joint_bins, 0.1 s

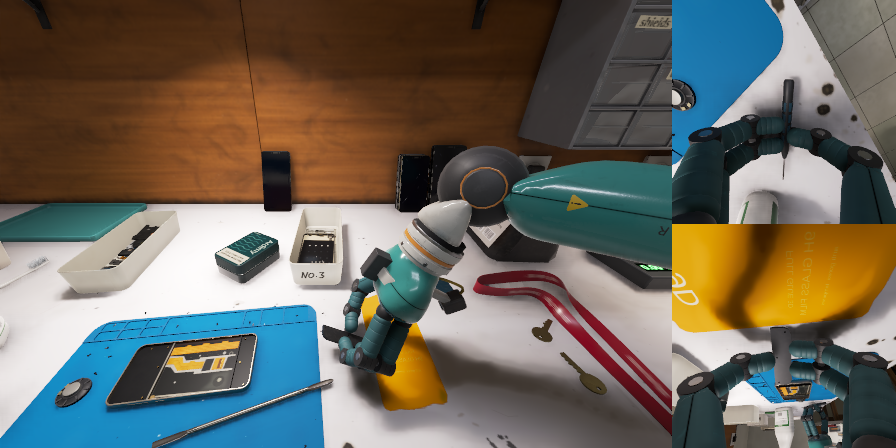R joints 51 39 -54 100 -109 66 56, 405 -19 765, -3 50 -87, -100 -4 2, 13, tips 0 -17 129, 12 13 130, -12 13 131. L joints 55 91 -83 124 -113 52 -166, 298 374 756, 2 -1 -100, -76 65 -2, 2, tips 0 12 130, 12 -8 131, -12 -8 131. Torso joints 470. Base. Head -1 29. Camera 199 -1 1048, 88 -1 -48, -1 -100 0

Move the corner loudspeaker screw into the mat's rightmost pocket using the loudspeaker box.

129 128 128 129 128 129 130 0 128 128 128 128 128 128 128 128 128 128 128 128 128 128 128 128 0 128 128 128 128 128 128 128 128 128 128 128 128 128 128 128
